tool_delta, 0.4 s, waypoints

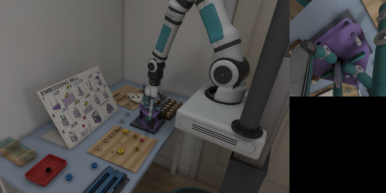R 73 579 963, 0 100 0, -88 0 48, 15, tips 0 -16 132, 100 -33 140, 9 12 132, -9 13 132, -102 -33 139. Base. Camera 686, 2 46 89, 100 -5 0

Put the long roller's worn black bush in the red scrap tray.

R507502434500500500485t500503498i500500500m498497498r501497498l500500500 B500500500
